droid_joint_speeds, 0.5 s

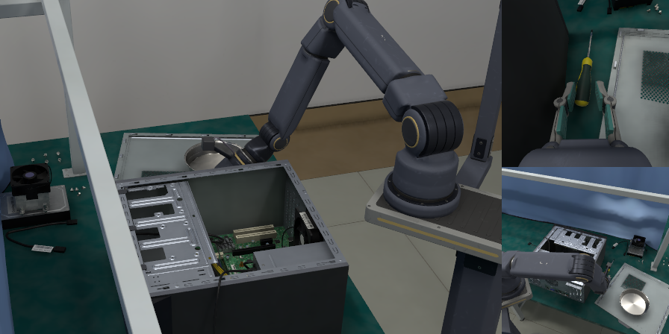R joints 41 71 23 104 90 28 16, 578 -7 41, 50 59 -64, 70 -71 -10, 35. Camera -169 1217 1068, 38 -75 -54, -88 -47 3

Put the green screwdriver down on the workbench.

[-0.06, 0.12, 0.02, -0.11, 0.08, -0.04, -0.07, 0.58]
